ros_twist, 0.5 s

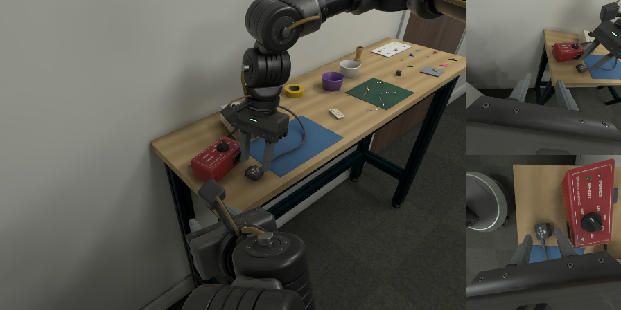R 427 -512 42, 8 15 -99, 87 -50 0, 46. L 481 -293 100, 46 -73 -51, -84 -53 0, 50. Camera 392 20 496, 12 -76 -63, -99 -12 -4

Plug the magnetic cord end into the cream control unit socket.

right_twist: {linear: {x: 0.004, y: 0.007, z: -0.045}, angular: {x: 0.02, y: 0.00, z: 0.00}}
right_gripper: {position: 0.046}
left_twist: {linear: {x: 0.000, y: 0.000, z: 0.000}, angular: {x: 0.00, y: 0.00, z: 0.00}}
left_gripper: {position: 0.050}
